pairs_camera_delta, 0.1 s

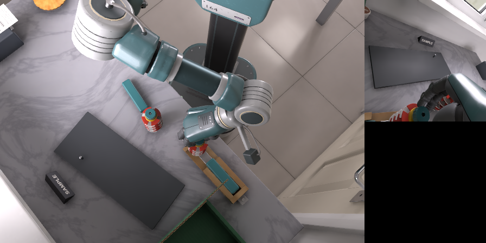R 43 44 860, 2 26 96, -99 14 -2, 19, tips 14 29 124, 24 64 125, 6 64 125, -10 41 56, -22 42 51. Camera 981, -1 -25 -97

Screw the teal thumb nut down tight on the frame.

position x=+1 y=-1 z=+1 rotation rx=+0.7 ry=+4.4 rz=+16.8 grip=-15 thumb thumb_x=+2 thumb_y=+10 thumb_z=-3 index index_x=-1 index_y=-5 index_z=-1 middle middle_x=+0 middle_y=-3 middle_z=-1 ring ring_x=+0 ring_y=+1 ring_z=-1 little little_x=+0 little_y=+0 little_z=+0
